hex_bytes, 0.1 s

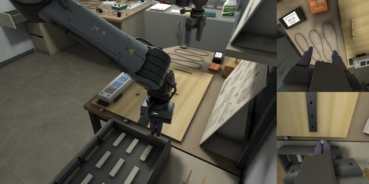R 47 492 400, 0 100 0, 95 0 -31, 8. L 281 409 944, 0 100 0, -87 0 -49, 66. Base. Camera 531, -2 63 78, 100 3 0

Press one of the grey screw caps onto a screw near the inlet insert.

8537EA78C7FB7FF81EFEB8008008008008008004B8800800800
